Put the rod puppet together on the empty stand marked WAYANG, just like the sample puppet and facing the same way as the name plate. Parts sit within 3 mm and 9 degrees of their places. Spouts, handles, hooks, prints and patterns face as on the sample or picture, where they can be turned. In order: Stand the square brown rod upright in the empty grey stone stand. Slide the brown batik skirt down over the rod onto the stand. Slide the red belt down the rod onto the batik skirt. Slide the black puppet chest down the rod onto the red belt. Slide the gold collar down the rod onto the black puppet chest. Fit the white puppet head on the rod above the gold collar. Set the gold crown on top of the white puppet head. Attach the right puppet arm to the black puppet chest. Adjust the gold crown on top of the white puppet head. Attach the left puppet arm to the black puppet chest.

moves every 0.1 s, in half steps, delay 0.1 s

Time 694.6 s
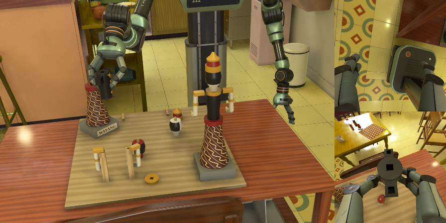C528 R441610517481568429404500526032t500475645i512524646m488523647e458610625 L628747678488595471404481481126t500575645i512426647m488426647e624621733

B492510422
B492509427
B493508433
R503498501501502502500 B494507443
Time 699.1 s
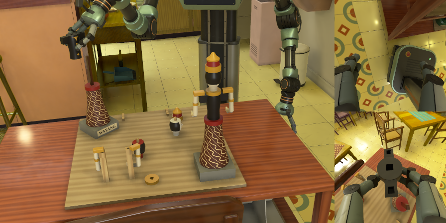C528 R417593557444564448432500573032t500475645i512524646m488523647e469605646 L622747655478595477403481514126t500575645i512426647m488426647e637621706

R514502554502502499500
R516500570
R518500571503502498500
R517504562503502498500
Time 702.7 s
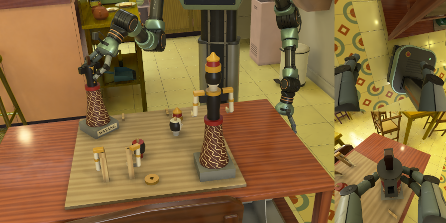C528 R423626576444566450433499574045t500468645i512531647m488530647e477628670 L622747655478595477403481514126t500575645i512426647m488426647e637622706

hold
Rt500499500
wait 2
R504486507
R509472511
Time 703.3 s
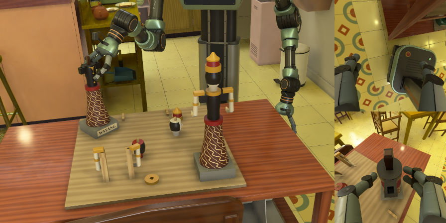C528 R423626576444566450433499574057t500463645i512536646m488537647e477628670 L622747655478595477403481514126t500575645i512426647m488426647e637622706

R513460513
R517454516500502500500
R517444525500506500500
R516436535500508500500
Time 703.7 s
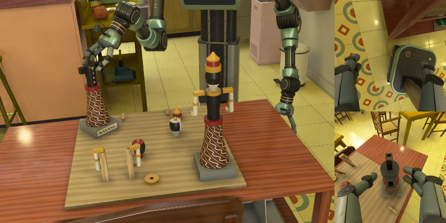C528 R425619578444566450433499575057t500462645i512536646m488537647e479627668 L622747655478595477403481514126t500575645i512426647m488426647e637622706

R509432553500514500500
R498438569500518500500
R483458576500518500500
R471476571500516500500
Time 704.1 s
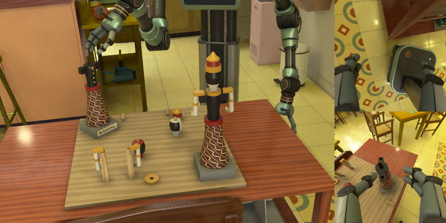C528 R427605589439566456441500581057t500462645i512536646m488537647e482626665 L622747655478595477403481514126t500575645i512426647m488426647e637622706

R471492553500512500500
R479496534500508500500
R490500515
R497500507500502500500
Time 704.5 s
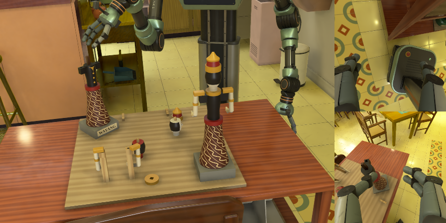C528 R422604599436566461447500585057t500462645i512536646m488537647e475627669 L622747655478595477403481514126t500575645i512426647m488426647e637622706

hold
hold
B500500502
B500500510
B500500521
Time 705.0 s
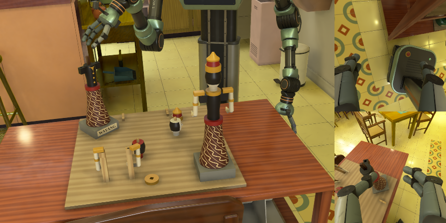C528 R422604599436566461448500585057t500462645i512536646m488537647e475627669 L622747655478595477403481514126t500575645i512426647m488426647e637622706

B500500533
B500500543
B500500553
B500500563
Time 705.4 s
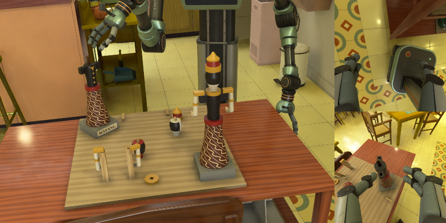C528 R431604589439566456441500581057t500462645i512536646m488537647e478627663 L626747662480595475402481506126t500575645i512426647m488426647e636622713

B500500569
B500500576
B500500580
B500500584
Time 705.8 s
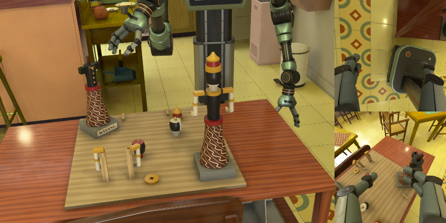C528 R456604568449566445427500568057t500462645i512536646m488537647e488627650 L633747677486595472403481487126t500575645i512426647m488426647e634622730

B500500584
B500500585
B501500582
B501500578
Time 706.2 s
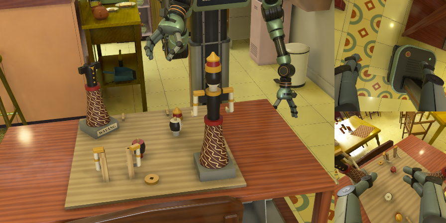C528 R491604550463566434413500549057t500462645i512536646m488537647e503627637 L638747698493595469408481465126t500575645i512426647m488426647e626622749

R498498501 B500500571
B500500565
B500500556
B500500547
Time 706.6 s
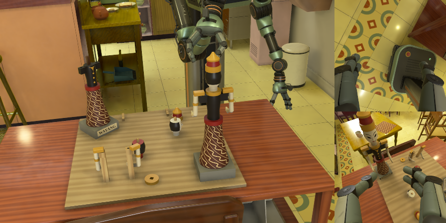C528 R526604541478566428404500529057t500462645i512536646m488537647e519627629 L638747716499595468418481446126t500575645i512426647m488426647e615622764

B500500536
B500500525
B500500514
hold
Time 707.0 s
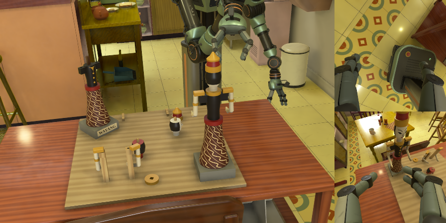C528 R544604539486566426402500518057t500462645i512536646m488537647e528627626 L636747726503595468424481437126t500575645i512426647m488426647e608622771

hold
hold
hold
hold
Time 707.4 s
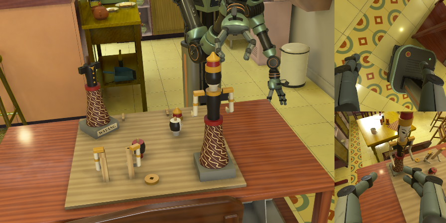C528 R546604539487566426402500518057t500462645i512536646m488537647e528627626 L636747727503595468425481437126t500575645i512426647m488426647e608622771

R482500501500504500500
R461504501500508500500
R432514497500512500500
R409522489500516500500
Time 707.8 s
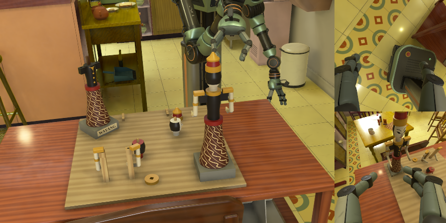C528 R542604539485566426402500520057t500462645i512536646m488537647e524628624 L636747727503595468425481437126t500575645i512426647m488426647e608622771

R397530481501520497500
R395538473501522497500
R399544465502520499500
R402546459502520499500
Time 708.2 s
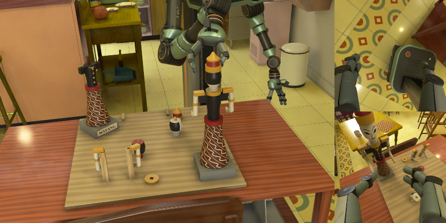C528 R520612535474566430406500535057t500462645i512536646m488537647e497626619 L636747727503595468425481437126t500575645i512426647m488426647e608622771

R408546453502520499500
R412546448502520499500
R415550444502520499500
R419550439501520497500
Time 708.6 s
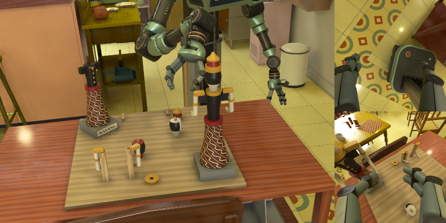C528 R501622525465567435412500548057t500462645i512536646m488537647e476617617 L636747727503595468425481437126t500575645i512426647m488426647e608622771

R421552436501520497500
R423550432502520499500
R425552431502520499500
R431554432500520500500
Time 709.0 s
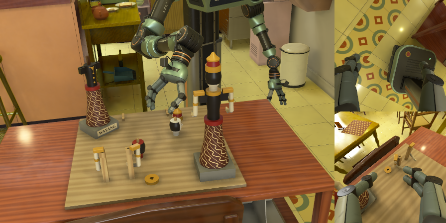C528 R484633511457569442420501560057t500462645i512536646m488537647e472613614 L636747727503595469425481437126t500575645i512426647m488426647e608622771

R437552438500520500500
R446544449500518500500
R464528468500512500500
R481518484500508500500
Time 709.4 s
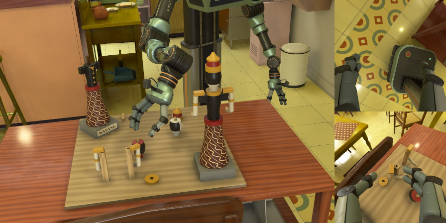C528 R471643499450570449429501571057t500462645i512536646m488537647e480611607 L636747727503595469425481437126t500575645i512426647m488426647e608622771

R493506497
hold
hold
R501496502
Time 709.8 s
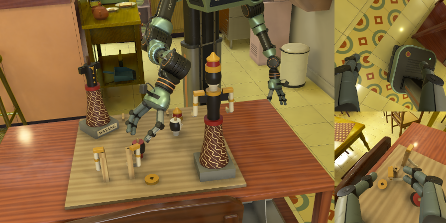C528 R469645498449570450431501572057t500462645i512536646m488537647e482610605 L636747727503595469425481437126t500575645i512426647m488426647e608622771

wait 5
R502496503
hold
R501496502
hold
hold
R497510499500502500500t500504500i500496500m500496500
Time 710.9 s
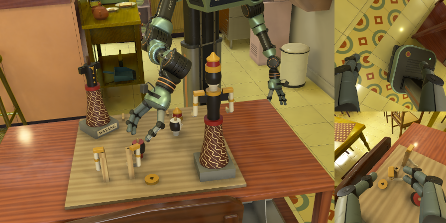C528 R470645498449570450431501572057t500462645i512536646m488537647e483610605 L636747727503595469425481437126t500575645i512426647m488426647e608622771

R492522495500506500500t500512500i500488500m500488500
R489532493498506501500m500488500
R489534493498506501500t500505500i500497500m500496500
R489532493t500505499i500496499m500496499
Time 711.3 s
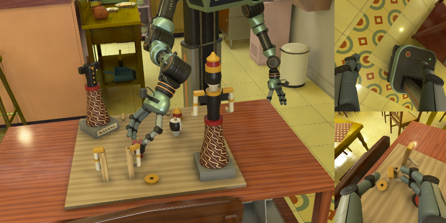C528 R468649497447569451433501574040t500471645i512528647m488528647e485610604 L636747727503595469425481437126t500575645i512426647m488426647e608622771

R491524494500502500500t500503500i500497500m500496500
R496514498t500504499i500496499m500495499
Rt500509498i500493499m500492498
Rt500501500i500499500m500499500
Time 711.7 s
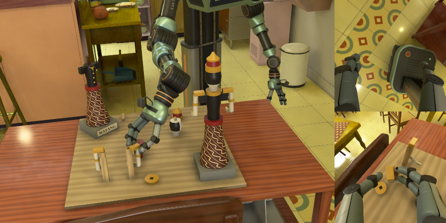C528 R467655495446569452434501575033t500475645i512525646m488525647e488609602 L636747727503595469425481437126t500575645i512426647m488426647e608622771

Rt500503500i500497500m500498500
hold
hold
Ri500497499
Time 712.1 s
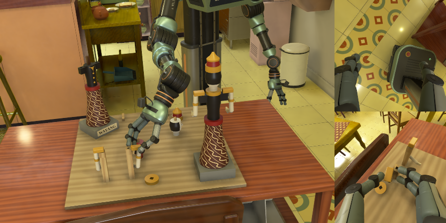C528 R467655495446569452434501575026t500479644i512524646m488521646e488609602 L636747727503595469425481437126t500575645i512426647m488426647e608622771

hold
hold
hold
hold
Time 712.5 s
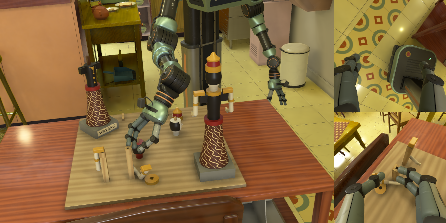C528 R466655495446569452434501575025t500480644i512524646m488520646e488609602 L636747727503595469425481437126t500575645i512426647m488426647e608622771

hold
hold
hold
hold
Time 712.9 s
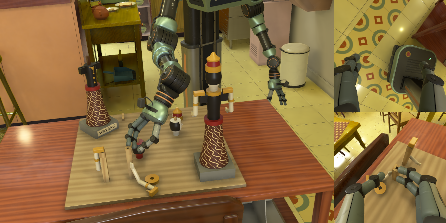C528 R466655495446569452434501575025t500480644i512524646m488520646e488609602 L636747727503595469425481437126t500575645i512426647m488426647e608622771

hold
hold
hold
hold
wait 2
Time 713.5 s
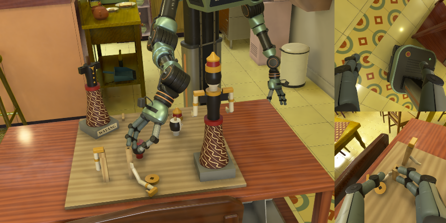C528 R466655495446569452434501575025t500480644i512524646m488520646e488609602 L636747727503595469425481437126t500575645i512426647m488426647e608622771

hold
hold
hold
hold
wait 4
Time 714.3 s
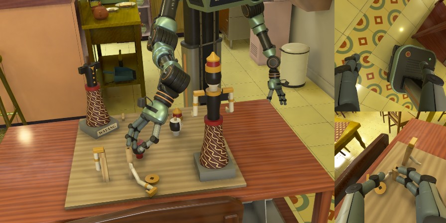C528 R466655495446569452434501575025t500480644i512524646m488520646e488609602 L636747727503595469425481437126t500575645i512426647m488426647e608622771

hold
hold
hold
hold
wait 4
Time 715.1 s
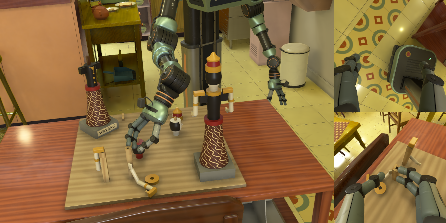C528 R466655495446569452434501575025t500480644i512524646m488520646e488609602 L636747727503595469425481437126t500575645i512426647m488426647e608622771

hold
hold
hold
hold
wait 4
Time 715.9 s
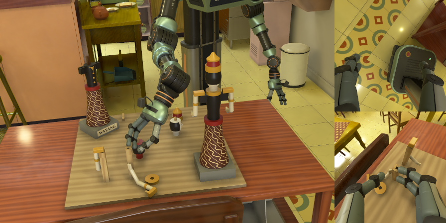C528 R466655495446569452434501575025t500480644i512524646m488520646e488609602 L636747727503595469425481437126t500575645i512426647m488426647e608622771

hold
hold
hold
hold
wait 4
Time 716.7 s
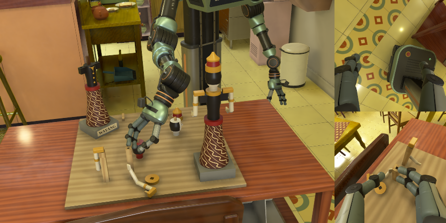C528 R466655495446569452434501575025t500480644i512524646m488520646e488609602 L636747727503595469425481437126t500575645i512426647m488426647e608622771

hold
hold
hold
hold
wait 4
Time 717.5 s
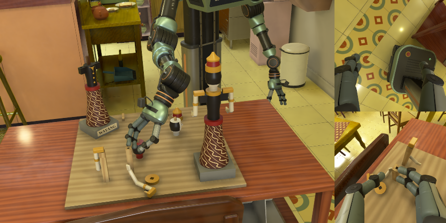C528 R466655495446569452434501575025t500480644i512524646m488520646e488609602 L636747727503595469425481437126t500575645i512426647m488426647e608622771

hold
hold
hold
hold
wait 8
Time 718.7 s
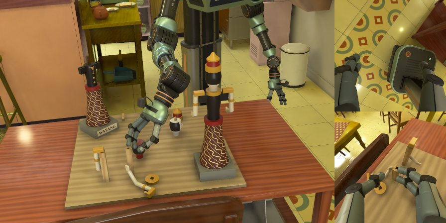C528 R466655495446569452434501575025t500480644i512524646m488520646e488609602 L636747727503595469425481437126t500575645i512426647m488426647e608622771

hold
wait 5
R498486501t500499500
R498474501t500495500i500501500m500504500
R498466501t500488501i500508501m500510501
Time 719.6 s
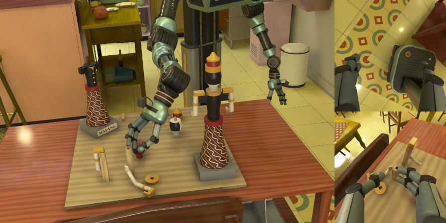C528 R467654495446569452434501575025t500480644i512523646m488520646e488609602 L636747727503595469425481437126t500575645i512426647m488426647e608622771

R499468503t500485501i500512501m500514501
R499478503
Ri500506500m500507500
hold
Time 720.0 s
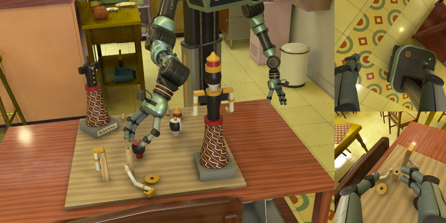C528 R466649495446569452434501575045t500468645i512531647m488530647e486608602 L636747727503595469425481437126t500575645i512426647m488426647e608622771

hold
Ri500501500
Rt500494502i500506501m500506501
Rt500481504i500519503m500518503
Rt500471502i500529502m500531501
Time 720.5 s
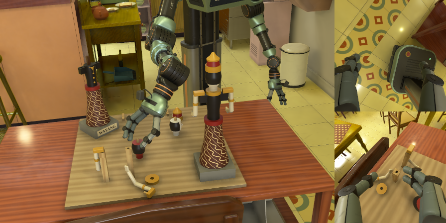C528 R466649495446569452434501575059t500461646i512537647m488538647e486608602 L636747727503595469425481437126t500575645i512426647m488426647e608622771

Rt500468498i500529499m500531499
Ri500523497m500523497
Rt500487497
hold
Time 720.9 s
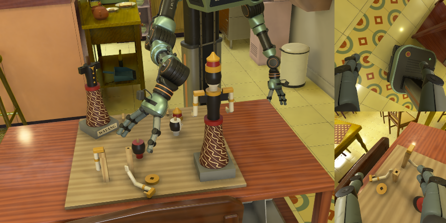C528 R466649495446569452434501575125t500428646i512570648m488571648e486608602 L636747727503595469425481437126t500575645i512426647m488426647e608622771

hold
R488484503501498502500t500505500i500496500m500497500
R473472502503496505500t500513500i500488500m500489500
R444460504508492509500m500489500
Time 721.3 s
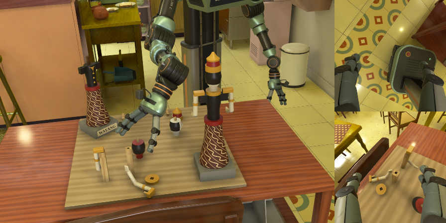C528 R465647495446569452434500575126t500428646i512571647m488572647e486608602 L636747727503595469425481437126t500575645i512426647m488426647e608622771

R418460508513488513500t500510499i500490499m500490499
R398460513518484517500t500507499i500490499m500490499
R393464516523480519500t500506500i500489500m500489500
R397468518525476518500t500505500i500488500m500488500
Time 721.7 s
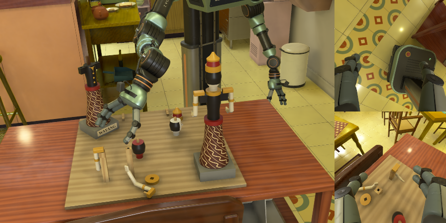C528 R448640497443568454428485567099t500441645i512556646m488557647e476603603 L636747727503595469425481437126t500575645i512426647m488426647e608622771

R401470522525476518500t500506500i500488498m500488499
R411474526526474517500t500507500i500488494m500488495
R420478525525474515500t500508500i500488488m500488489
R427480526525472515500t500509499i500494493m500494493
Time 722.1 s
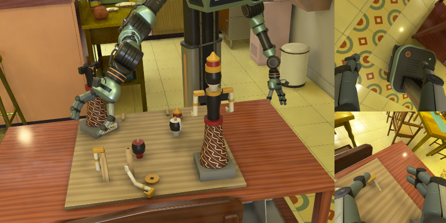C528 R431635500443570456421468552080t500447645i512543645m488544645e464596606 L636747727503595469425481437126t500575645i512426647m488426647e608622771

R435484528526472512500t500509496i500496494m500496493
R444488527526472512500t500509492m500498496
R449490528525472511500t500507492i500499498m500498497
R458494528527472509500t500505493
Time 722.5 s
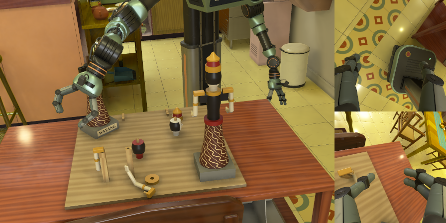C528 R415632506445573458416451525058t500459640i512535635m488535635e454589609 L636747727503595469425481437126t500575645i512426647m488426647e608622771

R464496526526470508500t500503497m500499500
R472500527525470506500t500503502i500497499m500497499
R474502527525470506500t500500499i500500499m500501500
R482508528525470506500m500501500
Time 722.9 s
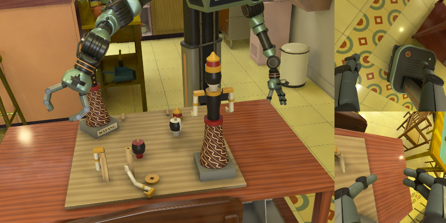C528 R408632511450577461417445498053t500464637i512534634m488534634e448582613 L636747727503595469425481437126t500575645i512426647m488426647e608622771

R488512526524470504500t500500496i500501500
R493510523520474502500t500500498
R497508518514482501500
R499504510
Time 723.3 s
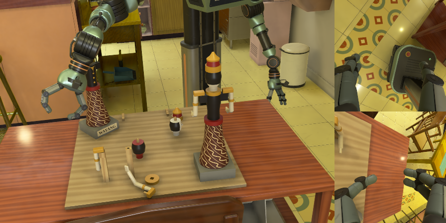C528 R406635516455582464421445473054t500464633i512535634m488535635e444577615 L636747727503595469425482437126t500575645i512426647m488426647e608622771

R500500504503496501500
hold
hold
hold
B497497504
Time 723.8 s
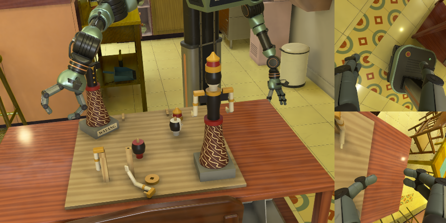C528 R406636517456582464422445469054t500464633i512535634m488535635e444576615 L636747727503595469425482437126t500575645i512426647m488426647e608622771

B492493511
B486487520
B480482527
B475476535
